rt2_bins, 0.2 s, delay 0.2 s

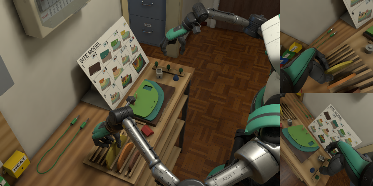R 523 -213 215, -1 0 -100, 94 35 -1, 60, tips 15 9 124, 24 84 126, 6 85 125, -10 40 66, -22 39 60. L 593 287 102, -14 1 -99, -99 -2 14, 15, tips 13 -7 124, 20 -35 107, 5 -39 107, -11 -41 108, -20 -39 94. Base. Camera 190 780 973, 33 -63 -70, -90 -43 -4

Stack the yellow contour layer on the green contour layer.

0 128 128 128 128 128 128 95 128 128 128 128 128 128 128 128 128 128 128 128 128 128 128 128 128 128 128 128 128 215 128 128 128 128 128 128 128 128 128 128 128 128 128 128 128 128 128 128
